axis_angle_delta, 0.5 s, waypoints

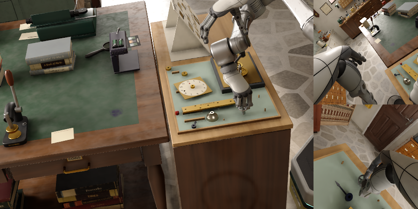R 557 139 50, 0 0 -100, -35 94 0, 0, tips 18 38 122, 19 61 123, 7 47 69, -11 46 61. L 633 238 434, 0 0 -100, -100 0 0, 104, tips 9 10 133, 25 -112 135, 6 -113 135, -11 -113 131. Base. Camera 861 1533 1172, 1 -80 -60, -99 8 -13

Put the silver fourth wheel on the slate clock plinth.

right position: -0.8 -4.9 3.9; rotation: 0.10 0.00 0.99 4.6; thumb: 0.0 0.7 -0.2; index: 0.1 -0.7 -0.4; middle: 0.0 0.1 -0.1; ring: 0.0 0.1 -0.1
left position: 0.0 0.0 0.0; rotation: 0.68 -0.74 -0.01 0.1
